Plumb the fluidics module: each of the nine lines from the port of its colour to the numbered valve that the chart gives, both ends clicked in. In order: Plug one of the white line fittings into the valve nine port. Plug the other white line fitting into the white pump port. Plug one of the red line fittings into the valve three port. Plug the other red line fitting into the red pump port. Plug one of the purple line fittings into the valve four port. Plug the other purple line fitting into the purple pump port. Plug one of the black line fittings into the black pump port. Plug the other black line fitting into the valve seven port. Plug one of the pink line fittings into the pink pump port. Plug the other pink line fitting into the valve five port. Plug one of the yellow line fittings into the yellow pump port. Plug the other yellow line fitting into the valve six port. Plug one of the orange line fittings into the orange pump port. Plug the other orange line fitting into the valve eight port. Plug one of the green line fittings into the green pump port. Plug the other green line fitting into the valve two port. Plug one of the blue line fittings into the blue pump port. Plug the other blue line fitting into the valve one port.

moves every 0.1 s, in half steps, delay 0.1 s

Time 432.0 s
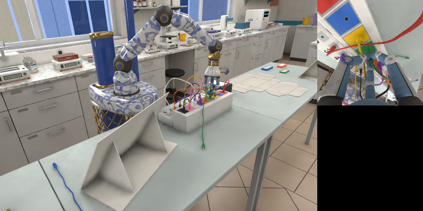C526 R569615527492598482471480406002t500492645i509502647m492505647e505511529

R499504504i482493489m517490489
R499510504t500510495i481492489m518490488
R500516502t500511494i480492487m519489487
R500522502500500500500i479491486m520488486
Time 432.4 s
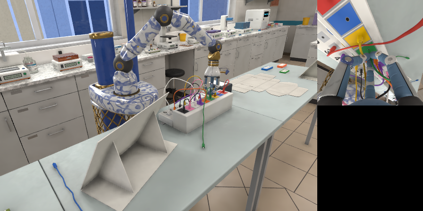C526 R569616528492598482471480406001t500492645i509502647m492505647e506511529

R500526502t500512493i478490486m521488485
R498526500t500508496i483493490m516490489
R500518500t500507497i484494492m515491491
Rt500502499i490497495m509493495
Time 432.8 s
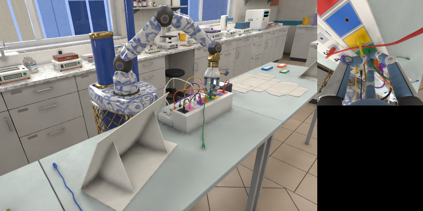C526 R569617528493598481471480406001t500493644i509502646m493506647e506512529

Ri490497496m508494496
hold
R500508500
R500496500
R500492500
Rt500503499i489496495m510493494
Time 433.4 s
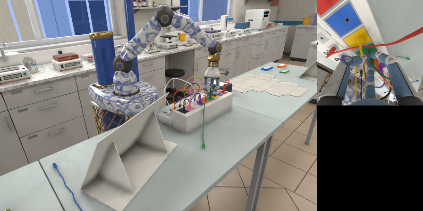C526 R569617528492598482471480406002t500492645i509503647m492506648e506512529

Rt500504498i488496493m511493493
Rt500506497i487496492m512492492
Ri486495492m514492491
Rt500507497i485495492m514491491
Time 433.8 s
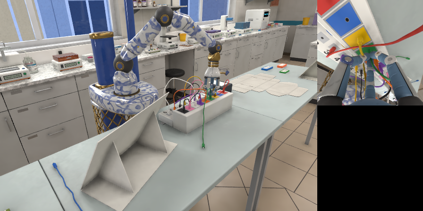C526 R569617528492598482471480406002t500492645i509502647m492505648e506511529

Rt500503498i489497494m510494493
Rt500488501i505506499m495503498
Rt500473502i520515500m479512499
Rt500470502i524517500m475514500
Rt500474500i521513500m478512500
